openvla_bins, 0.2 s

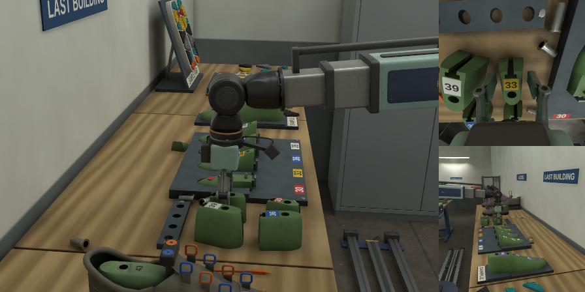R 10 115 1103, -2 94 34, 10 -33 94, 57. Camera 517, 2 -94 -34

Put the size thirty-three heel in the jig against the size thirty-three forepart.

128 129 128 128 128 128 45
